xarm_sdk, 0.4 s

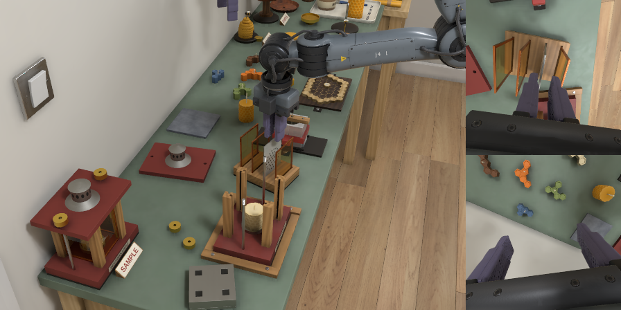R 218 -326 263, 0 0 -100, 0 100 0, 94. L 240 135 139, -1 0 -100, -59 80 0, 18. Base. Camera 639 1112 869, -23 -76 -60, -96 29 0
right.set_servo_cartesian([218.0, -325.7, 262.8, 180.0, 0.0, 180.0])
right.set_gripper_position(850)
left.set_servo_cartesian([240.0, 135.3, 138.9, 179.8, -0.3, -143.6])
left.set_gripper_position(166)
base.move(0.0, 0.0, 0.0)

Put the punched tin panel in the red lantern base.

left.set_servo_cartesian([241.2, 133.9, 125.1, 179.8, -0.3, -143.5])
